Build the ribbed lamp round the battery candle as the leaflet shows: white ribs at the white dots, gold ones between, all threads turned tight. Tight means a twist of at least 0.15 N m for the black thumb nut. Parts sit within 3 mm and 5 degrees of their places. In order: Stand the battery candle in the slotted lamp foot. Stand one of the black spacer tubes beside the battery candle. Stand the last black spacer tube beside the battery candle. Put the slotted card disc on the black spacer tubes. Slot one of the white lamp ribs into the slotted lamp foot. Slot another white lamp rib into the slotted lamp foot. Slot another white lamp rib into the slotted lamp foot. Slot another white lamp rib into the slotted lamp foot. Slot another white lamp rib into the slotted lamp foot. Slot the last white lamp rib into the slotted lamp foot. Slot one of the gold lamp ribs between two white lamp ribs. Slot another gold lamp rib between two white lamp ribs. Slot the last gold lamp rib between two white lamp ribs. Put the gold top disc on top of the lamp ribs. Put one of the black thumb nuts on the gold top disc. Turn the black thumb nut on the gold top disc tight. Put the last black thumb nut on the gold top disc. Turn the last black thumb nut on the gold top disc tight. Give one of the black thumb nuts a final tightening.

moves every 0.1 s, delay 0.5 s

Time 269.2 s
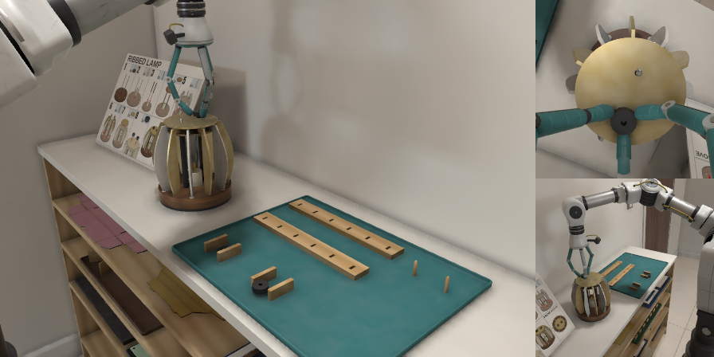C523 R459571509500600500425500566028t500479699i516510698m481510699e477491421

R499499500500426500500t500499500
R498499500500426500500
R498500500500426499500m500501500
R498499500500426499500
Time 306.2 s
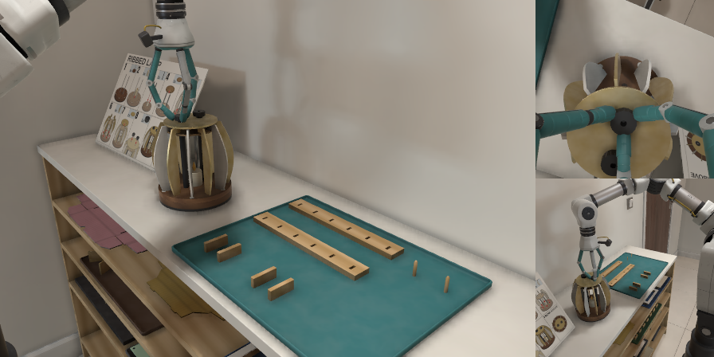C523 R451571499500600500454500589020t500483699i514508699m485508699e472476415

Ri487492495m515489494
R499498499
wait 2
R499499499500499500500t500506498i493495497m507494497
R499498499500496500500t500499500i500499500m500499500
R499498499500489500500i501500500m499500500
R499499500500481500500t500498500i501500500m499500500
R499499500500467500500t500498500i501500500m499501500
R499499500500454499500t500497500i502501500m498501500e507511502
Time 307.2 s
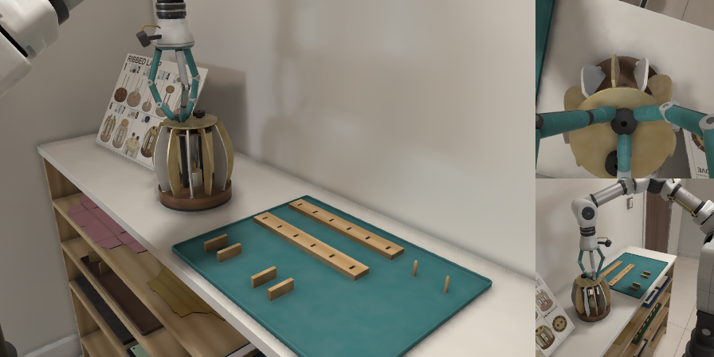C523 R451571499500600500456500590020t500483698i514509699m485508699e473476414

R499499500500442499500t500498500
R499499500500435499500i503501500m499501500
R498500500499431500500t500499501m499501500
R498499501499429500500t500498501i502501500m499501500
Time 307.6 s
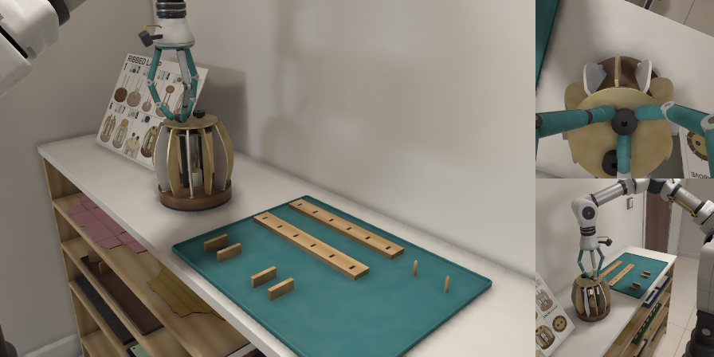C523 R451570499500600500443500582025t500481699i516510699m483509699e474478414

R498499501500429500500m499501500
R498499500500429500500
R499499500500429499500i501500500e507514501
R499500500500429499500
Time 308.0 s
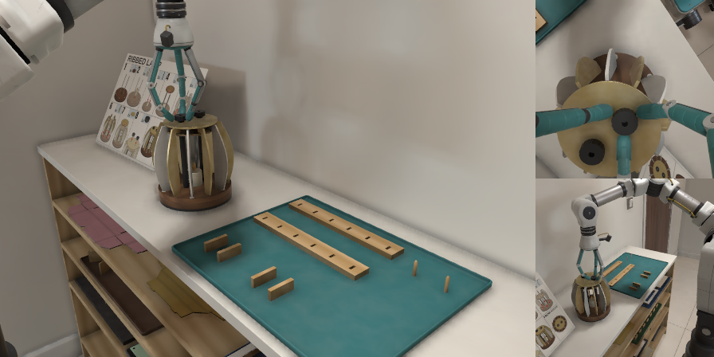C523 R451570499500600500404500528030t500479699i518511699m481510699e477483414

R499499500500429499500
R498499500500429500500
R499499500500429500500
R499500500500429500500
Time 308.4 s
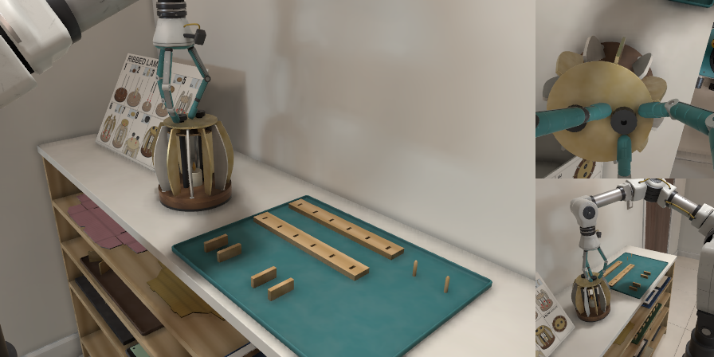C523 R451570499500600500415500447033t500477699i520512699m480511699e481489415

R498499501500429499500e503510502
R498499500500429499500
R498499500500429499500
R498500500499429500500
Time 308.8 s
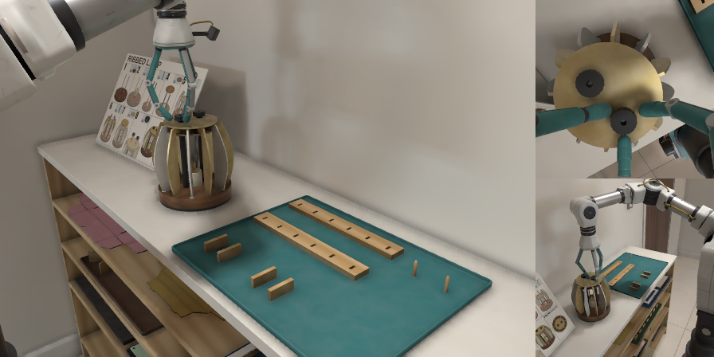C523 R451570499500600500482500402033t500477699i520512699m480511699e483494415

R499499500499429500500
R499499501500429500500
R498499500500429500500
R498499500500429500500
